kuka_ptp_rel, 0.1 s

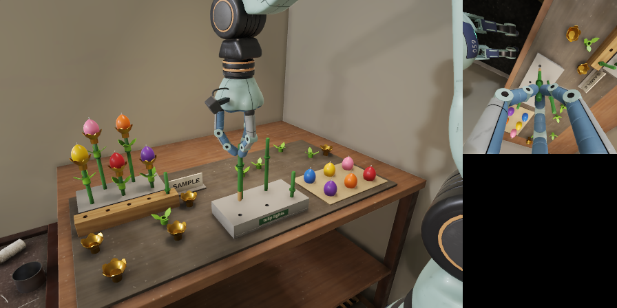R joints 6 -3 113 1 61 16, 365 -37 212, 0 0 -100, 92 -38 0, 4, tips 0 -11 146, 7 4 146, -9 5 146. Torso joints 239. Base. Camera 31 407 452, 57 -71 -41, -79 -62 -2

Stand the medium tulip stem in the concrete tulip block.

PTP_REL {A1 0.01, A2 0.03, A3 0.18, A4 0.00, A5 -0.20, A6 -0.01}
GRIP(0.0)
